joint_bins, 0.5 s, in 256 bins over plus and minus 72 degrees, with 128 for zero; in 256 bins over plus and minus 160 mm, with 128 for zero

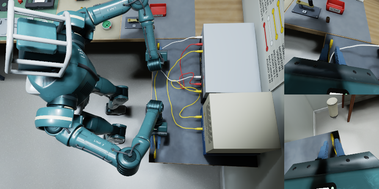R joints 90 27 -120 101 -107 110 167, 415 -266 48, -2 -77 -64, -100 2 0, 23. L joints 94 25 -124 103 75 -106 -11, 415 261 49, 2 76 -65, 100 -2 1, 22. Torso joints 413. Base. Camera 482 -385 1239, -11 30 -95, 99 4 -10

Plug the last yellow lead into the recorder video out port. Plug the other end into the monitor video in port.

126 133 123 129 121 123 126 52 126 133 123 129 120 133 126 51 128 128 128 128
